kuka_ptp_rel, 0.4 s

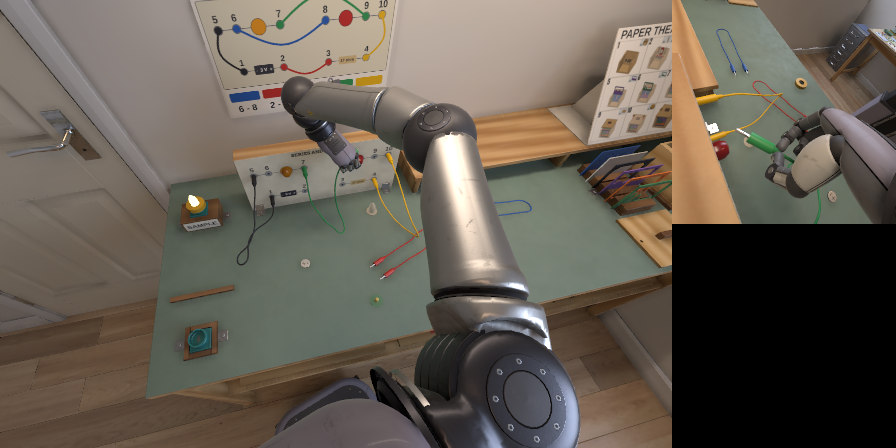R joints 102 34 60 61 96 103 17, 551 -303 191, 29 -31 -91, -94 -25 -22, 0, tips 14 29 91, 16 42 92, 6 37 56, -9 35 50. Torso joints 825. Base. Head -28 56. Camera 114 -36 686, 49 -26 -83, -47 -88 0

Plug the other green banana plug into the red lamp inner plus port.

PTP_REL {A1 3.81, A2 5.71, A3 -3.90, A4 11.43, A5 -5.94, A6 0.24, A7 -10.57}
SET_thumb({thumb_x 0.9, thumb_y 1.8, thumb_z -0.4})
SET_index({index_x 1.0, index_y -0.9, index_z -0.7})
SET_middle({middle_x 0.0, middle_y 0.0, middle_z -1.1})
SET_ring({ring_x 0.0, ring_y 1.1, ring_z -1.0})
